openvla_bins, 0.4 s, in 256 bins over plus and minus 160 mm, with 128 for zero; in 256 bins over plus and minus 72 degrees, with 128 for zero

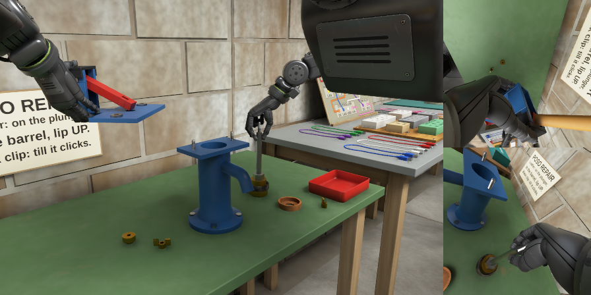R 110 -32 974, 4 96 27, -99 1 12, 8, tips 14 30 103, 20 51 104, 5 51 104, -8 34 49, -18 34 44. L -278 -112 659, 15 -20 97, -11 -98 -19, 81, tips 13 10 103, 19 -95 102, 4 -94 105, -9 -96 100, -24 -82 89. Base. Camera 414, -2 -96 -27

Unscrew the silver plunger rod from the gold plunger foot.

127 128 128 126 49 106 0 128 128 128 128 128 128 128 128 128 128 128 128 128 128 128 128 128 128 128 128 128 244 128 128 128 128 128 128 128 128 128 128 128 128 128 128 128 128 128 128
